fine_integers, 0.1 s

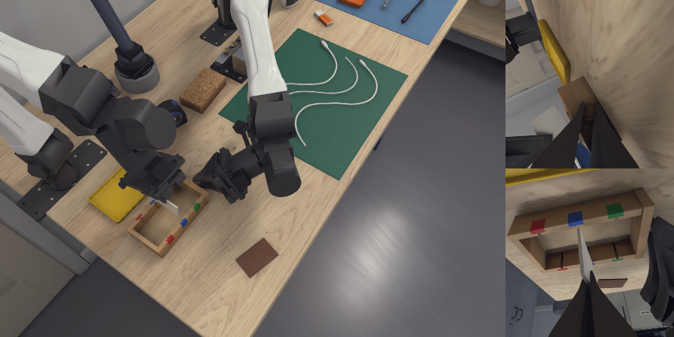R 311 -240 82, 46 0 -89, -1 100 -1, 2. L 315 -149 20, -54 -72 -44, 63 0 -77, 14. Camera 641 -403 717, -31 41 -86, 82 57 -2
31065,-23999,8222,-128,26622,-64,199,31518,-14927,2038,-14526,-21721,16311,1353

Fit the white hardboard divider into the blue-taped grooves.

30955,-24091,7555,-138,26656,-79,0,31516,-14913,2032,-14517,-21719,16313,352
